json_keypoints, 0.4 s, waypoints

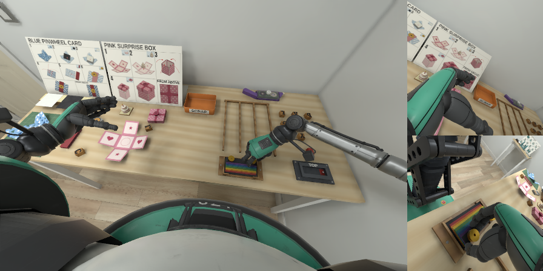R 350 -172 48, 1 -1 -100, -40 91 -1, 33, tips 15 23 124, 24 71 126, 6 71 126, -10 40 66, -21 39 59. L 349 321 285, 43 -84 -34, -90 -44 -4, 96, tips 15 12 123, 21 -106 124, 4 -106 125, -13 -107 122, -28 -104 102. Base. Camera 80 8 619, 55 7 -84, 12 -99 0
{"right": {"points": [348.7, -171.2, 168.5, 360.5, -196.4, 48.8, 339.0, -147.8, 48.2], "thumb": [14.7, 22.8, 124.2], "index": [24.1, 71.0, 125.8], "middle": [6.4, 70.9, 125.6], "ring": [-9.7, 40.2, 65.6], "little": [-21.0, 38.9, 59.4]}, "left": {"points": [298.1, 421.4, 325.6, 297.3, 295.0, 283.2, 401.3, 346.2, 287.4], "thumb": [15.0, 12.0, 123.1], "index": [21.1, -105.6, 124.2], "middle": [4.0, -106.2, 125.3], "ring": [-12.6, -106.9, 121.5], "little": [-28.1, -104.4, 102.2]}, "base": [0.0, 0.0, 0.000]}

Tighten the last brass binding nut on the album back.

{"right": {"points": [351.2, -170.4, 168.5, 377.9, -176.8, 48.7, 325.6, -166.9, 48.3], "thumb": [14.6, 22.8, 124.9], "middle": [6.4, 71.1, 124.7], "ring": [-9.8, 40.2, 65.4], "little": [-20.7, 38.9, 59.5]}, "left": {"points": [297.3, 422.2, 324.7, 296.5, 295.9, 282.2, 400.5, 347.1, 286.5]}, "base": [0.0, 0.1, -0.001]}
